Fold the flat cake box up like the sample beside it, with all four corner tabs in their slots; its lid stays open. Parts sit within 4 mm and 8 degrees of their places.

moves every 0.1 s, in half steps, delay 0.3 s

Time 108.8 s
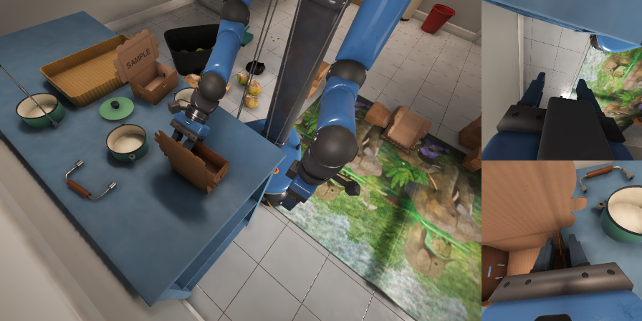C558 R464637338455564438419500559030e508589452 L549631310500600500559500581064e584588381

R520442565
R512446574
R504456570
R497468555
R498480537
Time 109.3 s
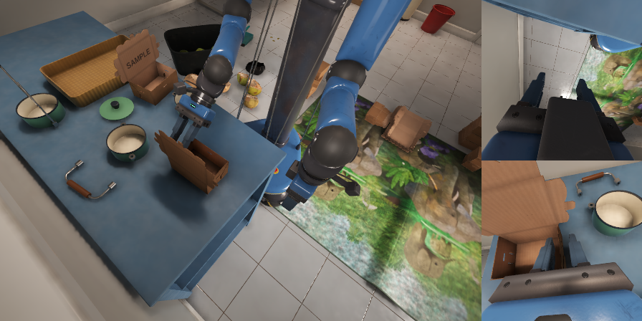C558 R468625350455564438419500559030e510590467 L549631310500600500559500581064e585588381

R500490523
R501496512
R504498505
hold
hold
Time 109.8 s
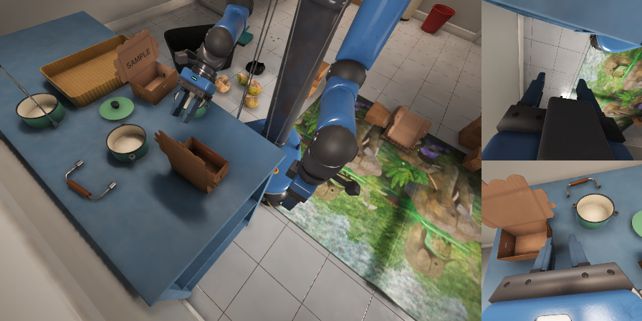C558 R468619361455564438419500559030e512590475 L549631310500600500559500581064e585588381

hold
R500502513499516488500
R497504525496534475500
R494504535494544466500
R493504540496550462500
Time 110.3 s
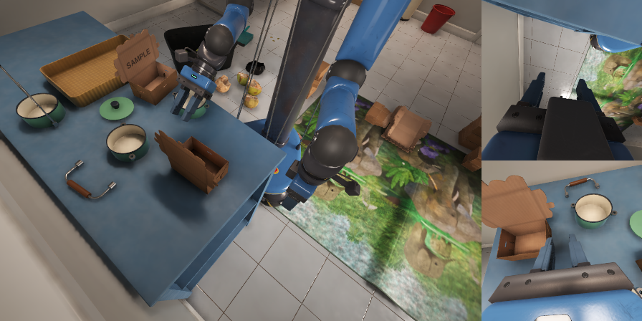C558 R467618362455565439420501560030e512590476 L549631310500600500559500581064e585588381

R495504542497554460500
R496504541495554458500
R495504542495554461500
R495504542495554461500
R495504542494556462500
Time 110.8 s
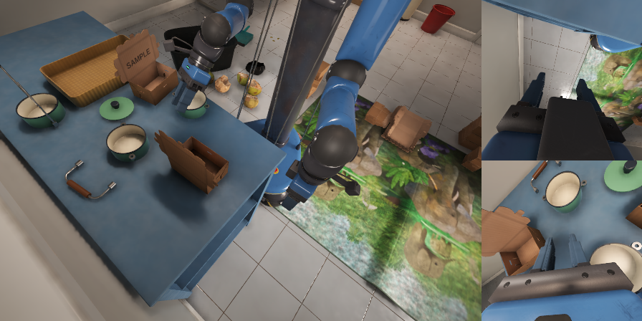C558 R465619373455578456460526588030e512590474 L549631310500600500559500581064e585588381

R493506540495558464500
R490506540494558466500
R490506540496558468500
R489506541495560471500
R486508541495562474500
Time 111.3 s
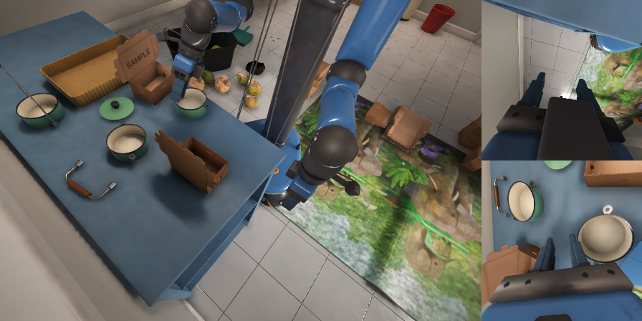C558 R462620385469591473527536589030e511590472 L549631310500600500559500581064e585588381

R485510539496562475500
R482510539497562477500
R479510539497564480500
R478510540497566482500
R476512538498566484500
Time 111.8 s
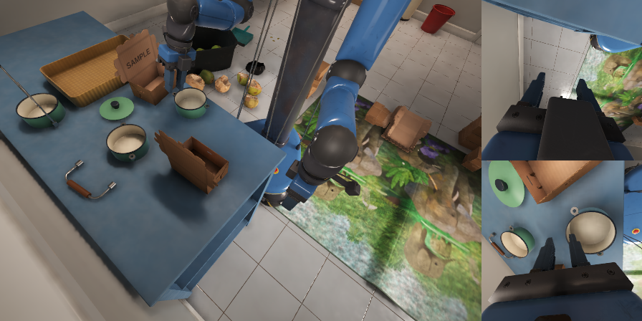C558 R457622397481597484579525556030e511590470 L549631310500600500559500581064e585588381

R476512538501564484500
R476512538501564484500
R478512537501564484500
R480512533500558487500
R484508528501548492500
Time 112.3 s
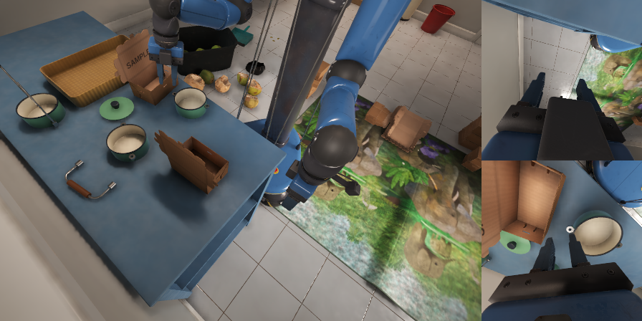C558 R451625406489599491599512503030e511590469 L549631310500600500559500581064e585588381

R490506520501536492500
R494504512501524494500
R498502507500512497500
R500502503500504500500
hold
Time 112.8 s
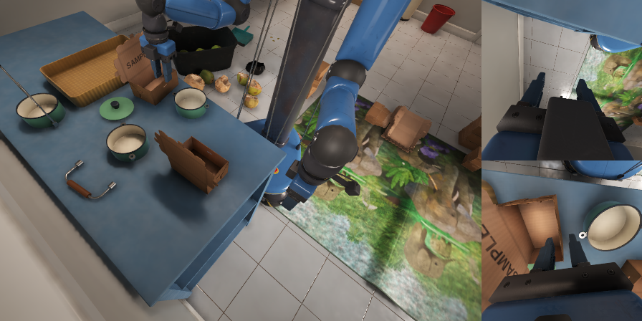C558 R445627414496600494590501457030e508590467 L549631310500600500559500581064e585588381

hold
hold
R506512501503500498500
R506524501505500496500
R504532502506500495500
R504536502508500497500
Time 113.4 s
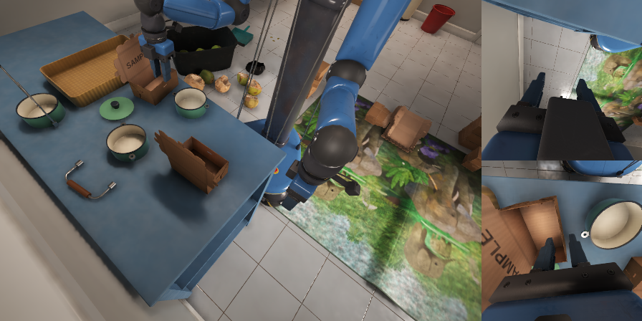C558 R445628415497600495590501455030e508590467 L549631310500600500559500581064e585588381

R503536500506500498500
R503536500
R503530500
R503524500
R503516500
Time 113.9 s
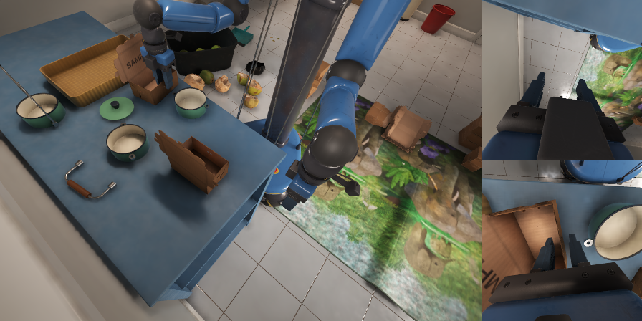C558 R445636415500600500590500455030e507590466 L549631310500600500559500581064e585588381

R504510499
hold
R503502500
R503500500500500500477
hold
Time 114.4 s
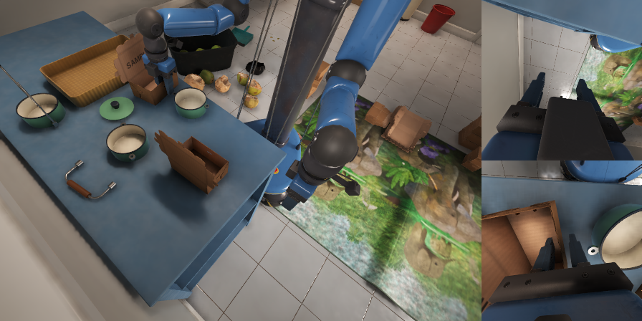C558 R445642415500600500589500455030e508590467 L549631310500600500559500581064e585588381

hold
hold
hold
R503502500500500500497
hold
hold
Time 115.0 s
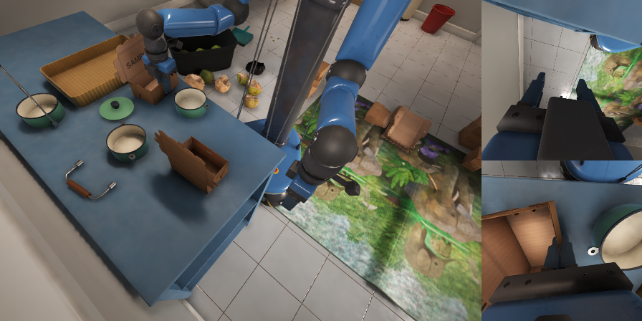C558 R445642415501600500589500455006e508590467 L549631310500600500559500581064e585588381

R503500500500500500507
hold
hold
hold
hold
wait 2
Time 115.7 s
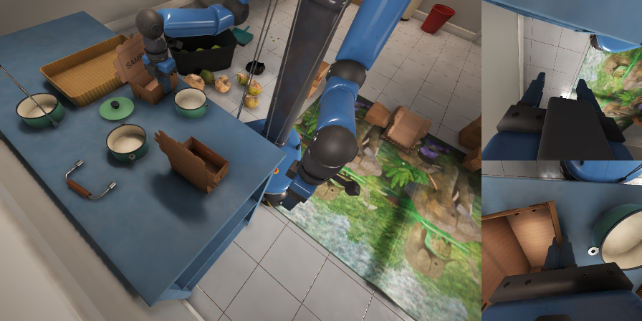C558 R445642415501600500589500455005e508590467 L549631310500600500559500581064e585588381

R503482500
R503464500498500501500
R503450498495500504500
R502444496492500506500
R502446496492500506500
R502456499492500506500
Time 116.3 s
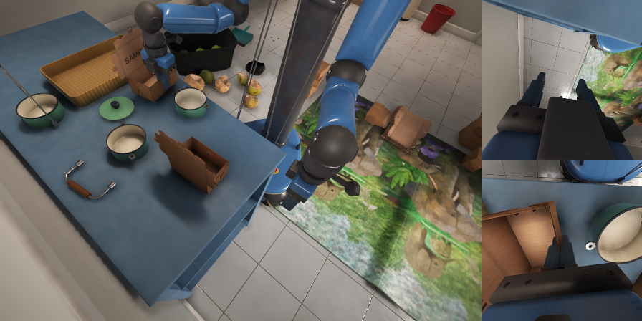C558 R445635415499600499589500455005e508590467 L549631310500600500559500581064e585588381

R502466499494500505500
R502476499497500502500
R502488499498500501500
hold
hold
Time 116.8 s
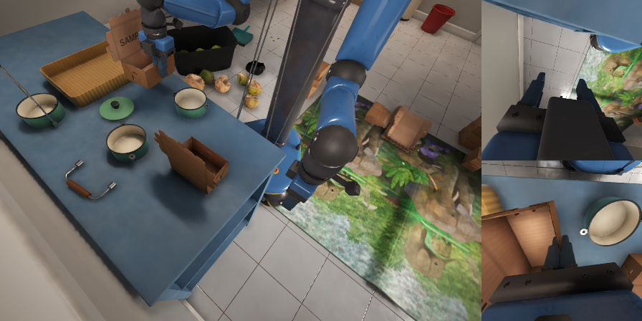C558 R445623415495600492589501455005e508590468 L549631310500600500559500581064e585588381

R523502487501490502500
R543502474502478503500
R558500463501470504500
R565500460500466503500
R568502458501464502500
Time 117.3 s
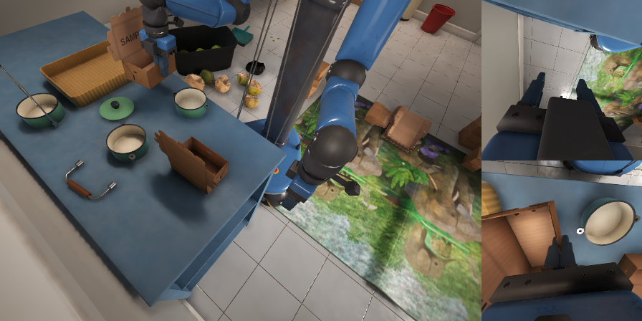C558 R447623413495600492592502460005e509590468 L549631310500600500559500581064e585588381

R568502458501464502500
R567500459502464503500
R565500457502464503500
R567500456501464502500
R568502458501464502500
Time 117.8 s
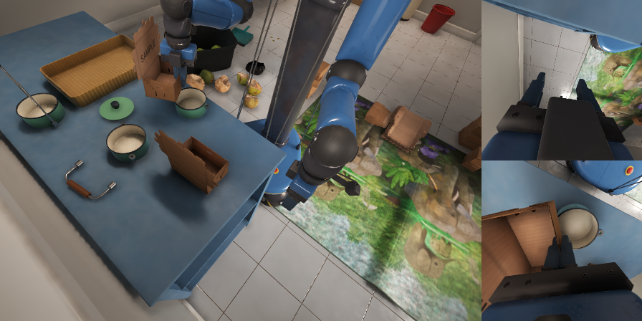C558 R465623402494599492600505492005e511590470 L549631310500600500559500581064e585588381

R567502459502466503500
R567500459502466503500
R568500458501464502500
R568502458501464502500
R565502457501464502500
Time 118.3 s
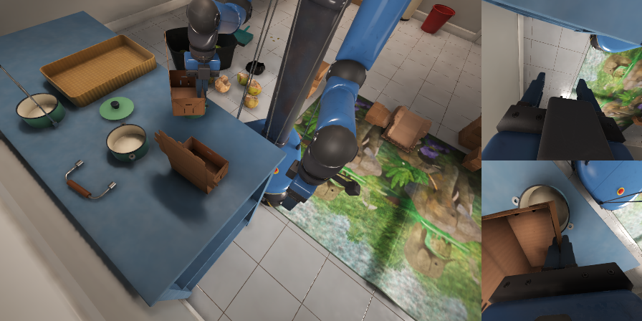C558 R482623390493599492596509526005e510590468 L549631310500600500559500581064e584588381

R565500457502464503500
R565500457502464503500
R567502459501464502500
R568504458503466500500
R569510455506468501500
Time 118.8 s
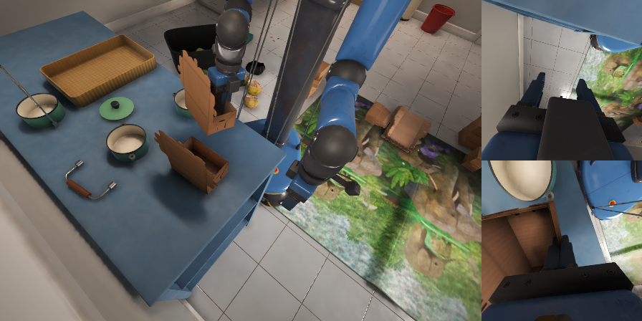C558 R500623378493599492581510557005e510590459 L549631310500600500559500581064e584588381

R563534454508474497500
R555558457510484493500
R538566468510492493500
R523560480507498492500
R510546493
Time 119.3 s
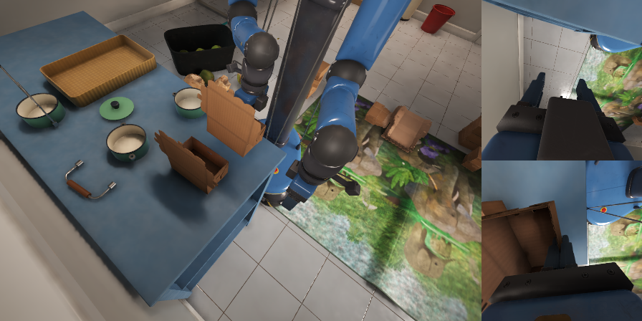C558 R519630365497600497561504579005e514587444 L549631310500600500559500581064e584588381

R503532500
R501520502
R503512500501500502525
hold
hold
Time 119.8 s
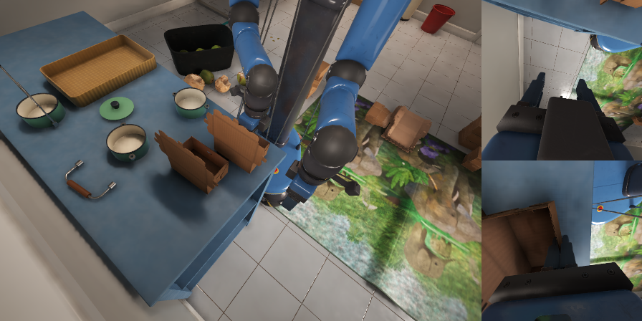C558 R521641363500600500560500580005e514586441 L549631310500600500559500581064e584588381

R502502499
hold
hold
hold
hold
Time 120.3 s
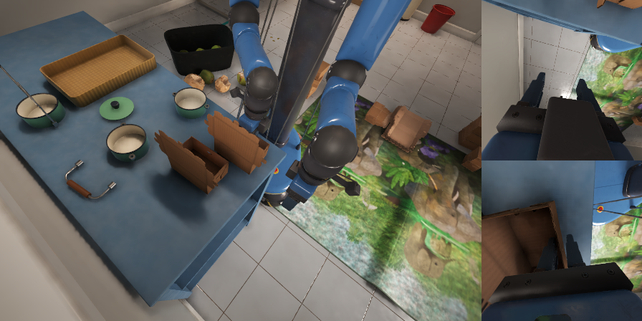C558 R522642362500600501560499580030e514586441 L549631310500600500559500581064e585588381

R503474500
R501446502497500502540
R494428505492500506500
R481426515487500510500
R462446532487500510500
R442470550489498509500
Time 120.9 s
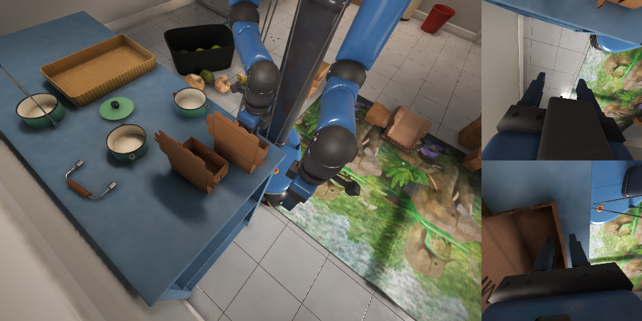C558 R521633363499600499560502580030e514586442 L549631310500600500559500581064e585588381

R431482558489498509500
R434484558489498509500
R443486551492500509500
R452488542493500508500
R464492532495498506500
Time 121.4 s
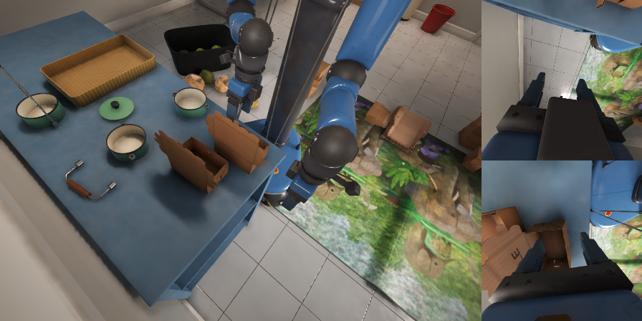C558 R507622374491599487559516579070e511590459 L549631310500600500559500581064e585588381

R476494521496500505500
R489498511
hold
hold
hold
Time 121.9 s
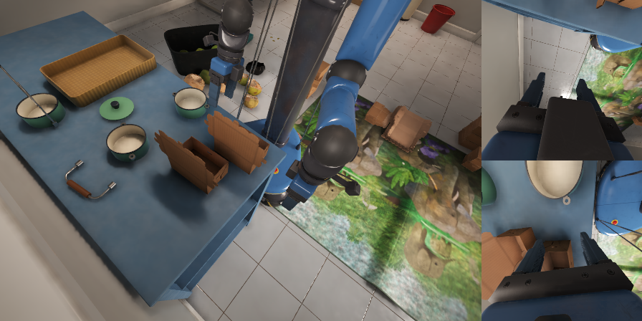C558 R495618383486597481557524578070e511590469 L549631310500600500559500581064e585588381

hold
hold
hold
hold
hold
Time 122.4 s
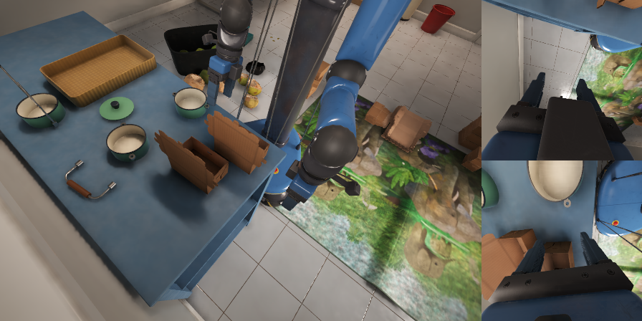C558 R495619384486597481557524578070e511590469 L549631310500600500559500581064e585588381

hold
hold
hold
hold
hold
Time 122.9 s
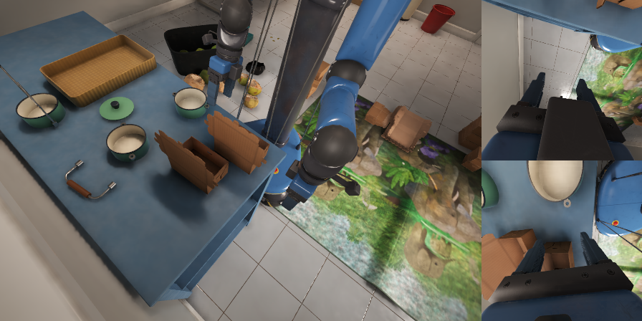C558 R495619384486597481557524578070e511590469 L549631310500600500559500581064e585588381

done
